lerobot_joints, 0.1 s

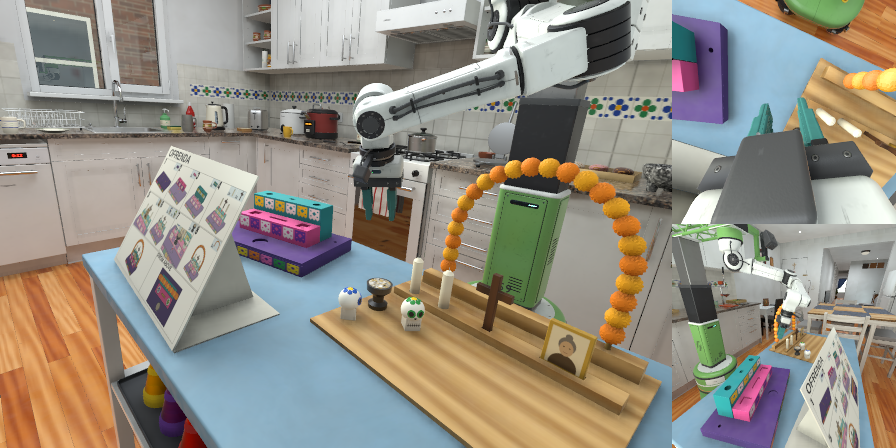R joints -42 79 113 98 -92 -75 94, 685 -82 165, -29 -6 -95, -49 87 9, 38. Torso joints 566. Base. Camera 1300 370 375, -69 -65 -30, -70 71 6
{"j1.pos": -42.0, "j2.pos": 78.6, "j3.pos": 113.4, "j4.pos": 97.7, "j5.pos": -91.6, "j6.pos": -74.9, "j7.pos": 94.4, "grip.pos": 40, "t1.pos": 565.9, "forward.pos": 0.0, "left.pos": 0.0, "turn_left.pos": 0.0}

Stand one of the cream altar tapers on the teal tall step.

{"j1.pos": -47.6, "j2.pos": 79.2, "j3.pos": 114.4, "j4.pos": 95.5, "j5.pos": -94.1, "j6.pos": -77.4, "j7.pos": 113.6, "grip.pos": 40, "t1.pos": 565.4, "forward.pos": 0.2, "left.pos": 0.1, "turn_left.pos": 0.0}
